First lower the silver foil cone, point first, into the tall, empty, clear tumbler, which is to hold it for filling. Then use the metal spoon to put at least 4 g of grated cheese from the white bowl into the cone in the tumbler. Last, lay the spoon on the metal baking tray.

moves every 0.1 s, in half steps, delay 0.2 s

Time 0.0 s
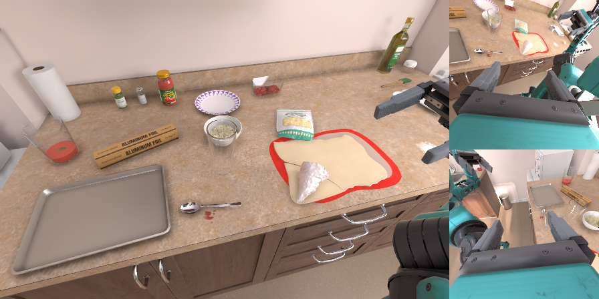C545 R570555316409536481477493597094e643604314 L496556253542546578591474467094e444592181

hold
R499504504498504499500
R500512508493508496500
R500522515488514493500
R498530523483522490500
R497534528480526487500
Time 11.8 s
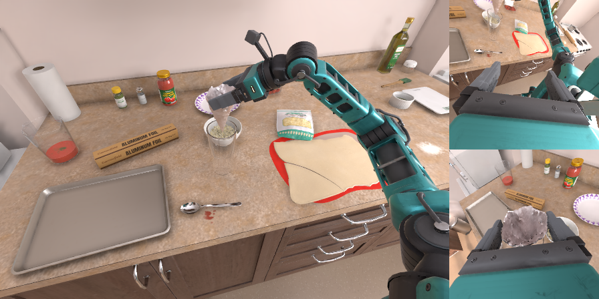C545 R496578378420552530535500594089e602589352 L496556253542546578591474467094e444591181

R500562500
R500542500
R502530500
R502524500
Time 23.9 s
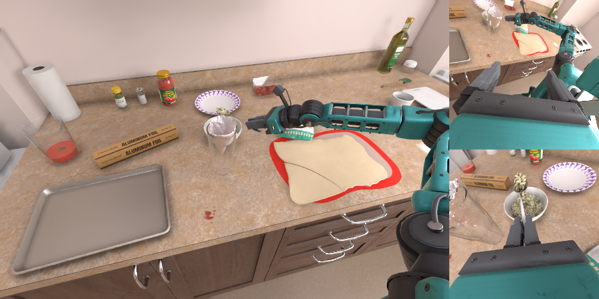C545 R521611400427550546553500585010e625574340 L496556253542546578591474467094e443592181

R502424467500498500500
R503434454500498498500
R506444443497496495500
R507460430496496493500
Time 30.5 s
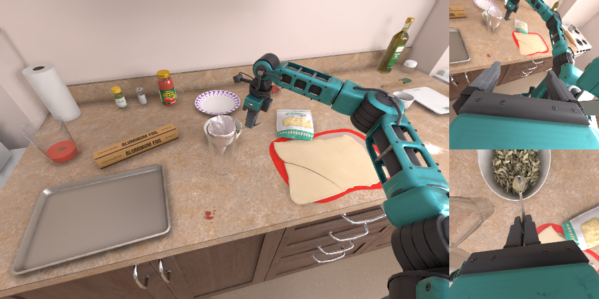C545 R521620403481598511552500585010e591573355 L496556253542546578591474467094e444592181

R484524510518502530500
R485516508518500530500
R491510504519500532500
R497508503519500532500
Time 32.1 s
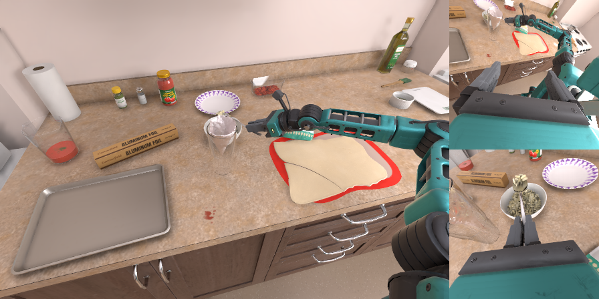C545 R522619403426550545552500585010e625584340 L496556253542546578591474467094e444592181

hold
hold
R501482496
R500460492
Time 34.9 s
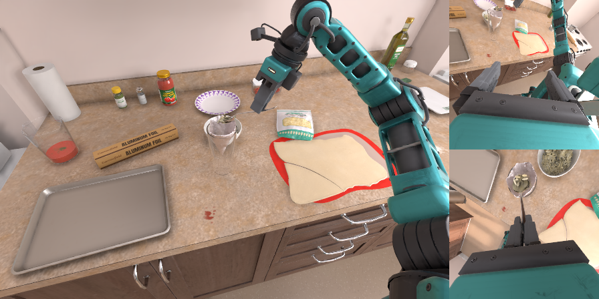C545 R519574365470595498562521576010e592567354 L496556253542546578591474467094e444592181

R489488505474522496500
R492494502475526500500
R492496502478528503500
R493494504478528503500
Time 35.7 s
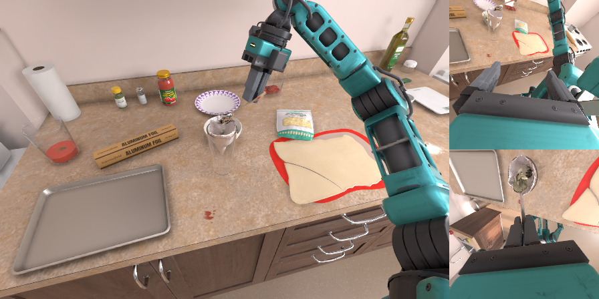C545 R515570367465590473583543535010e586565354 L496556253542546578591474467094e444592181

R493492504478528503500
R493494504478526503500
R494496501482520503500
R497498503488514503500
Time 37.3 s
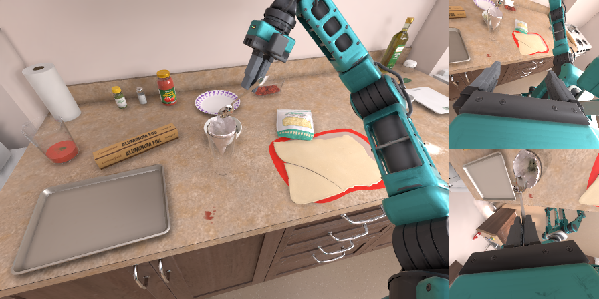C545 R511564365460588473583547529010e583563354 L496556253542546578591474467094e444592181

R423562474528486513500e495512503
R421562475528486513500
R423562474530486513500
R423560474530486513500
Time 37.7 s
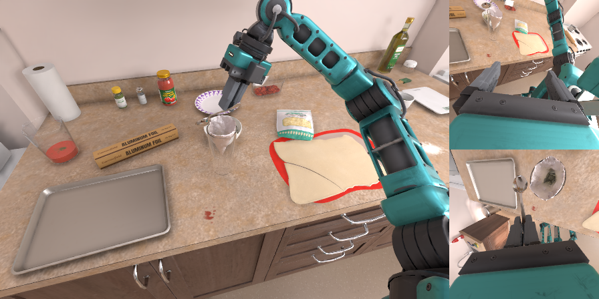C545 R494577359455588489575545549010e581566355 L496556253542546578591474467094e444592181

R423558474530486513500
R423558474530486513500
R423558474530486513500
R425558474528486513500
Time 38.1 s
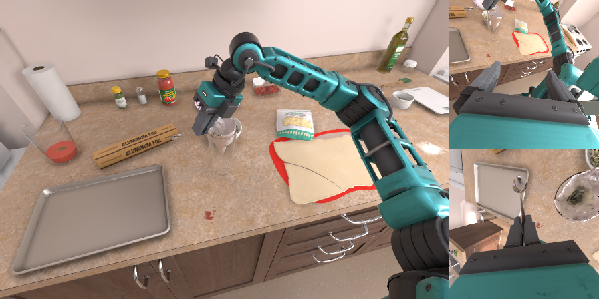C545 R479589354448585502566539565010e575570355 L496556253542546578591474467094e444592181

R425558474528486513500
R423558474530488513500
R423558472530488513500
R423558472530486513500
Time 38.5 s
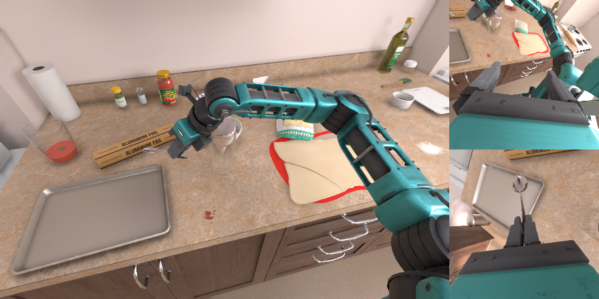C545 R460604347438577516554526580010e565574354 L497556253542546578591474467094e444592181

R421558475530486513500
R421560475530486513500e439524480
R423562474528488513500
R428564477526490512500
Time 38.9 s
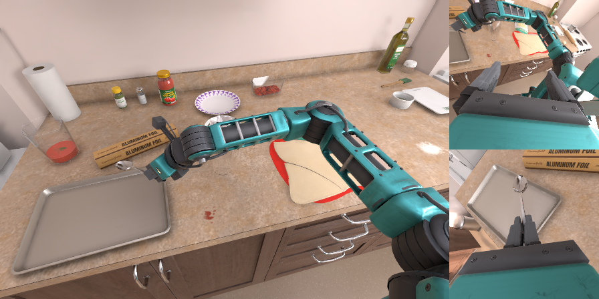C545 R444615342430567524544513589010e551579351 L496556253542546578591474467094e444592181

R441576488518492508500
R459582500509496504500
R477572506
R489550507e487522489
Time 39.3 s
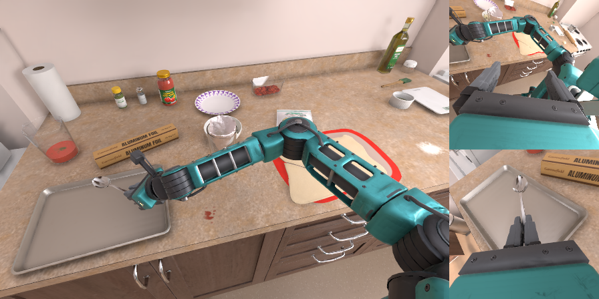C545 R429633338424558529536500593010e540589345 L496556253542546578591474467094e443592181

R497534505
R499524502
R500514500
hold
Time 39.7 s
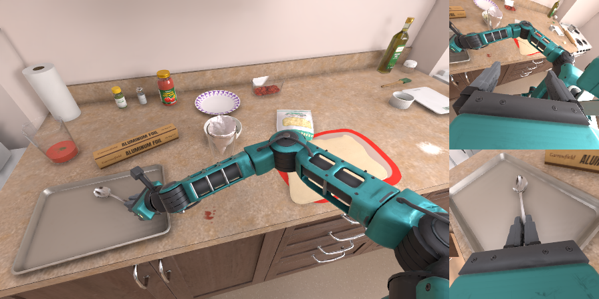C545 R428641338424558529536500593010e538593343 L496556253542546578591474467094e444592181

hold
R500500502500500500526
R500500502
hold
hold
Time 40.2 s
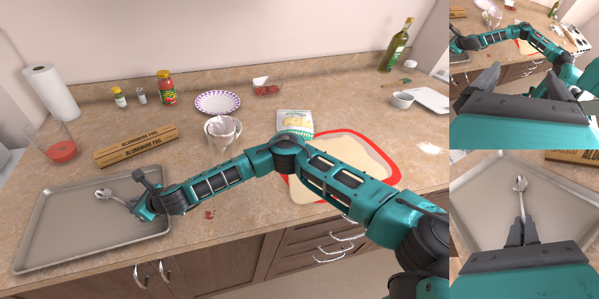C545 R428642339424558529536500593018e538594343 L496556253542546578591474467094e444592181

hold
hold
hold
hold
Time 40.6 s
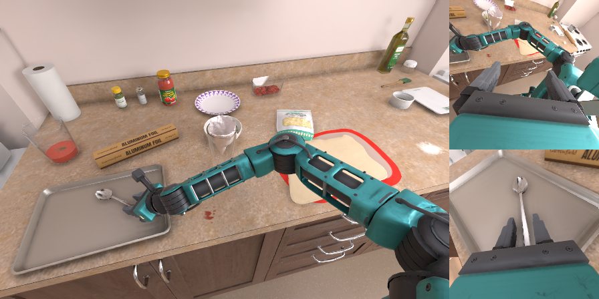C545 R428642339424558529536500593036e538594343 L496556253542546578591474467094e444592181

R500498500500500500504
R504482499
R507462496500500500515
R517438494
R529420491500500500516e523456519
R538416486e528450520
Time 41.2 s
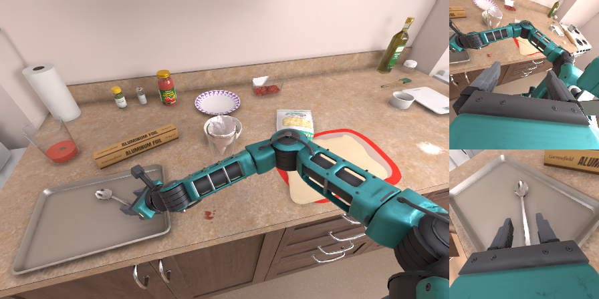C545 R431632337424558529536500593055e540590345 L496556253542546578591474467094e444592181

R541420483500500500510
R534438487
R523460492
R511482495
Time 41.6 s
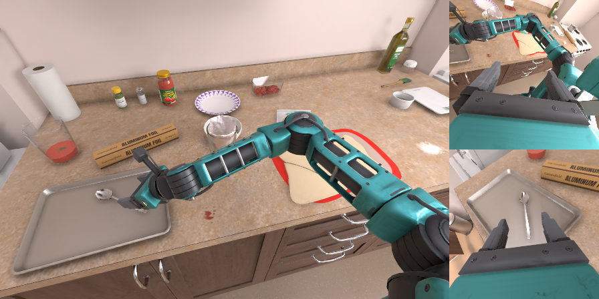C545 R439616334423557529536500593070e547581349 L497556253542546578591474467094e443592181

hold
hold
hold
hold
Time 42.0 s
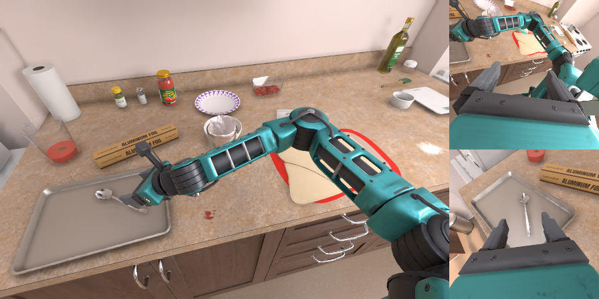C545 R440615334424558529536500593070e548580350 L496556253542546578591474467094e443592181

hold
hold
hold
hold
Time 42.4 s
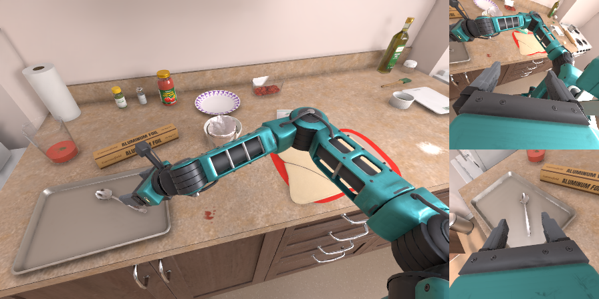C545 R439615334424558529536500593070e548580350 L496556253542546578591474467094e443592181

hold
hold
hold
hold
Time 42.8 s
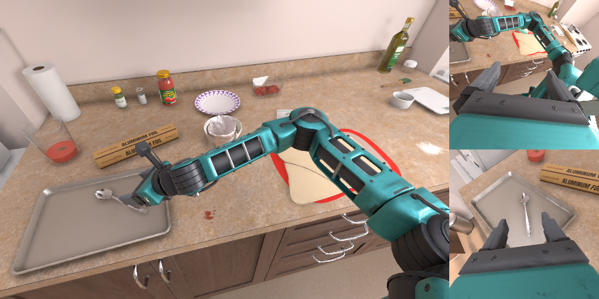C545 R439615334424558529536500593070e548580350 L496556253542546578591474467094e443592181

done
